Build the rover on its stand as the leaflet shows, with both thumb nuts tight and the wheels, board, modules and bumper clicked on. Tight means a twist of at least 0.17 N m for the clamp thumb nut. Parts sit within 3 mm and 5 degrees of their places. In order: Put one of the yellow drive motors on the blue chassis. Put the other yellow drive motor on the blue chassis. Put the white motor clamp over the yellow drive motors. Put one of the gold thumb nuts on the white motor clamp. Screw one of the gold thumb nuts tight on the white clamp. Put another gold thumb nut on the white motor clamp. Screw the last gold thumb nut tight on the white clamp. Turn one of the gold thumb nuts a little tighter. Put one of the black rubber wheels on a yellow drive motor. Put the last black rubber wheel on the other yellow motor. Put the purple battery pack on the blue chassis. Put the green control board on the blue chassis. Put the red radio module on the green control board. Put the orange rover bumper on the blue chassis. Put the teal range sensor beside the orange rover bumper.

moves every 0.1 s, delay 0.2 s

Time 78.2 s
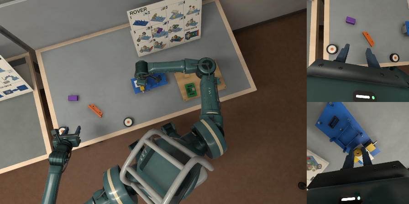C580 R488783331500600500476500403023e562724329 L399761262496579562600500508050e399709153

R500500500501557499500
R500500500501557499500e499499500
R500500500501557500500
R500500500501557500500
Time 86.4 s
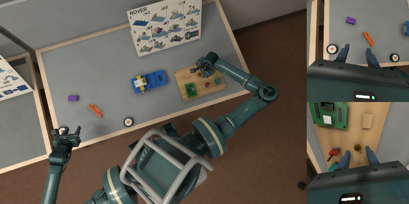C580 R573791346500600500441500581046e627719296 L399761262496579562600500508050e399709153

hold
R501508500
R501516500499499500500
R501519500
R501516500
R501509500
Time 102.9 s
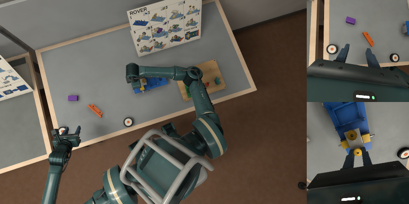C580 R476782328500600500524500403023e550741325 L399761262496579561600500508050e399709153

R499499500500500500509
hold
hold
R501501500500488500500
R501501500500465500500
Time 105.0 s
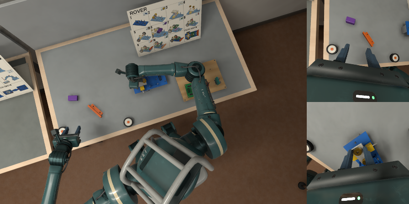C580 R476782328501600501496499600032e551731327 L399761262496579562600500508050e399709153

R500500500499443501500
R500500500500443500500
R500500500500443500500
R500500500499443500500
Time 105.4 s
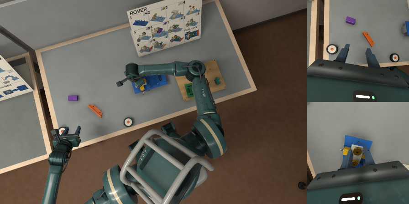C580 R476782328500600500423500564032e551729328 L399761262496579562600500508050e399709153

R500500500499444500500
R500500500500443500500
R500500500500443501500
R500500500499444501500
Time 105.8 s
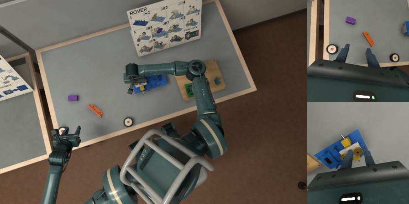C580 R476782328501600500401501486032e551727328 L399761262496579562600500508050e399709153

R500500500499444500500
R500500500500443500500
R500500500500455500500
R500500500500478500500
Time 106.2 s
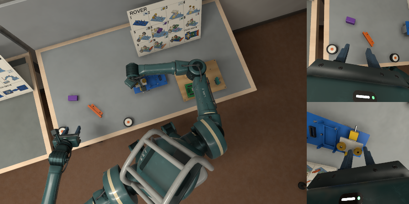C580 R476782328500600500443500418032e551726328 L399761262496579562600500508050e399709153

R500500500
hold
R500500500500500500483
hold
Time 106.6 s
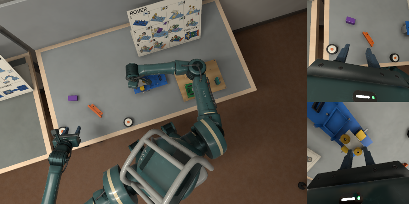C580 R476782328500600500481500402032e551725328 L399761262496579562600500508050e399709153

hold
hold
hold
hold
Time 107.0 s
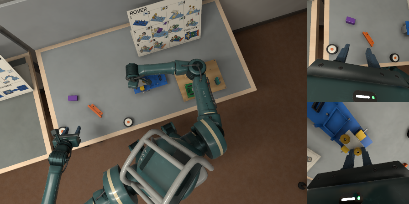C580 R476782328500600500481500402022e551725328 L399761262496579562600500508050e399709153

R500500500500513500490
R500500500500535500500
R500500500500550500500
R500500500500556499500
R500500500501557499500
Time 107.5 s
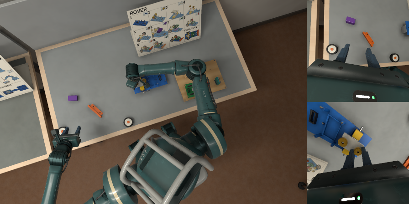C580 R476782328500600500442500419022e551726328 L399761262496579562600500508050e399709153

R500500500501556499500
R500500500501557500500
R500500500501557500500
R500500500500556499500
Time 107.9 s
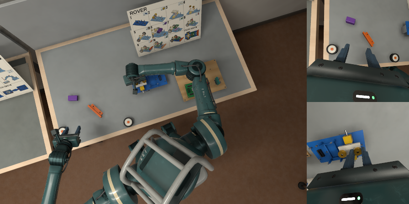C580 R476782328500600500402500478021e551727328 L399761262496579562600500508050e399709153

R500500500500557499500
R500500500501557500500
R500500500501557500500
R500500500500557499500
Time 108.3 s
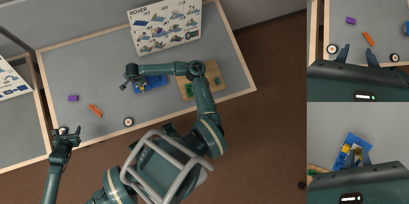C580 R476782328501600500419500558021e551729328 L399761262496579562600500508050e399709153

R500500500501556499500
R499500500501556499500
R499500501501557500500
R499499501501557500500
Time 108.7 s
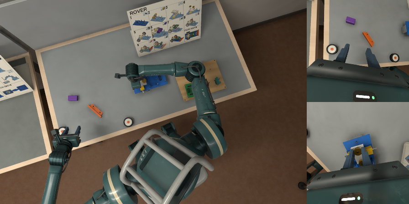C580 R476782328501600500488500599021e551730327 L399761262496579562600500508050e399709153

R499499501501557500500
R499499501501557500500
R500499501501556499500
R500499501501557499500
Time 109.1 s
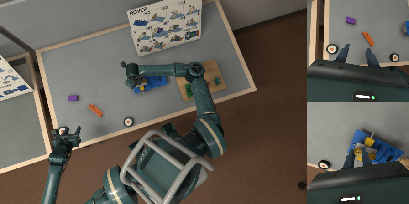C580 R476782328501600499566500575021e551732327 L399761262496579562600500508050e399709153

R500499501502557499500
R500499501502557499500
R500499501501557499500
R500499501501557499500
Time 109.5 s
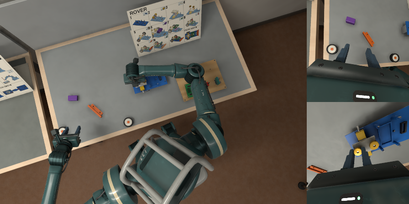C580 R476782328500600500600500492021e551735326 L399761262496579562600500508050e399709153

R500499501501556500500
R500499501501556500500
R500499501501557500500e498512496
R500499501500545500500
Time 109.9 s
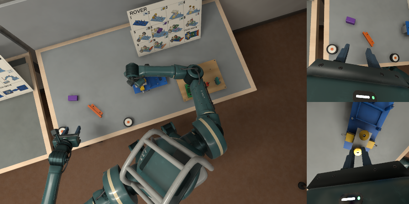C580 R476782328500600500569500427021e550738326 L399761262496579562600500508050e399709153

R500499501500522500500
hold
hold
R500500500501500500510
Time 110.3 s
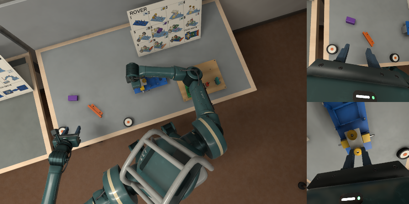C580 R476782328500600499524499403021e550741324 L399761262496579562600500508050e399709153

hold
hold
R500500500
R500500500500498500500
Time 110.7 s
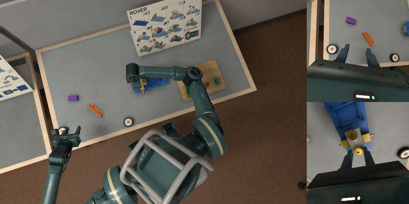C580 R476782328500600500524500403031e550741324 L399761262496579562600500508050e399709153

R500501500500492500500
R500502500500483500500
R500502500499467500500
R500501500499452500500
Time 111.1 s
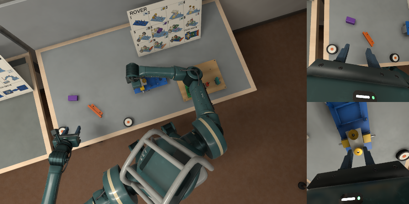C580 R476782328500600500532500405031e550741325 L399761262496579562600500508050e399709153

R500500500500446500500
R500500499500445500500
R500500500500444500500
R500500500499444501500
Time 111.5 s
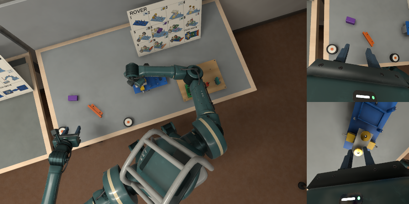C580 R476782328501600500585499447031e550739325 L399761262496579562600500508050e399709153

R500500500499444501500
R500500500499445500500
R500500500500445500500
R500499500500444501500
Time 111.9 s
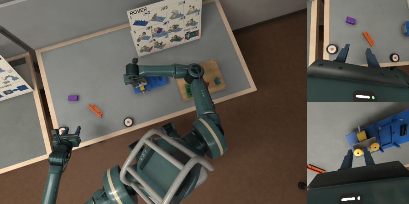C580 R476782328501600500596500527031e551735326 L399761262496579562600500508050e399709153

R500500500500444500500
R500500500499444500500
R500500500499444500500
R500500500499445501500
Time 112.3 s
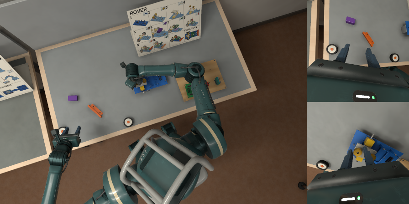C580 R476782328501600500547499588031e551733327 L399761262496579562600500508050e399709153

R500500500499445501500
R500500500500444500500
R500500500500444500500
R500500500500444500500
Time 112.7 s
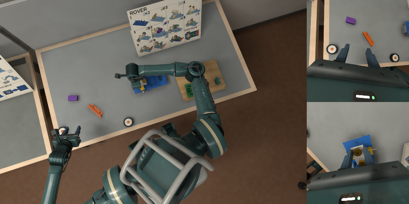C580 R476782328501600500467500594031e551731327 L399761262496579562600500508050e399709153

R500500500499445500500
R500500500499445500500
R500500500499444501500
R500500500499444501500
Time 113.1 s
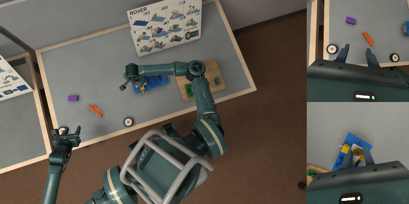C580 R476782328501600500409501541031e551729328 L399761262496579562600500508050e399709153

R500500500500445500500
R500500500500445500500
R500500500499444500500
R500500500499444500500
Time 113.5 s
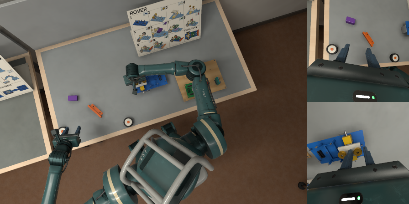C580 R476782328500600501408501461031e551727328 L399761262496579562600500508050e399709153

R500500500500444500500
R500500500500448501500
R500500500500467500500
R500500500500488500500
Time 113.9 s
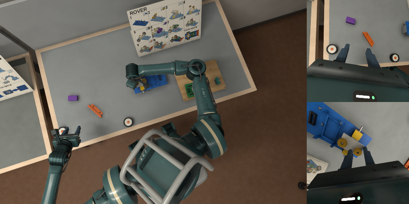C580 R476782328500600500466500406031e551726328 L399761262496579562600500508050e399709153

hold
R500500500500500500483
hold
hold
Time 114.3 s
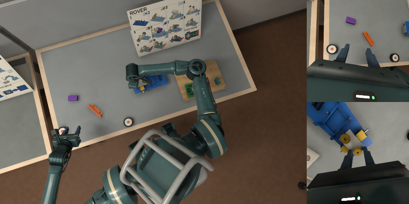C580 R476782328500600500485500401031e551725328 L399761262496579562600500508050e399709153

hold
R500500500500504500500
R500500500500523500500
R500500500500544500500
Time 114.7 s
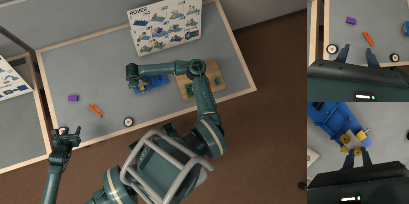C580 R476782328500600500485500401023e551725328 L399761262496579562600500508050e399709153

R500500500500555500500
R500500500500557499500
R500500500501557499500
R500500500501557499500
